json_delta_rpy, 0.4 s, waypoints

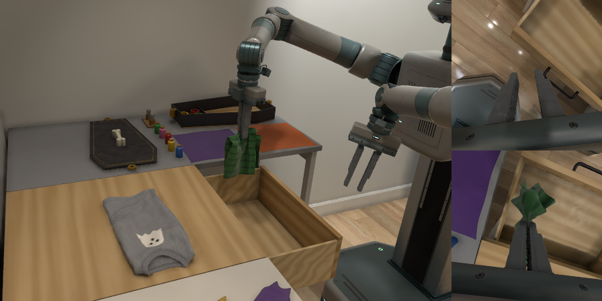R 642 -217 896, 2 0 -100, -23 97 -1, 3. L 442 107 851, 25 -3 -97, 74 -64 21, 28. Base. Camera 1217 924 1423, -38 -83 -42, -92 39 6

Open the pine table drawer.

{"right": {"position": {"x": -1.6, "y": -10.3, "z": -139.7}, "rotation": {"roll": -1.8, "pitch": 0.6, "yaw": -12.6}, "grip": 0.00}, "left": {"position": {"x": 50.7, "y": 92.5, "z": 40.3}, "rotation": {"roll": 3.6, "pitch": 9.6, "yaw": -23.4}}}
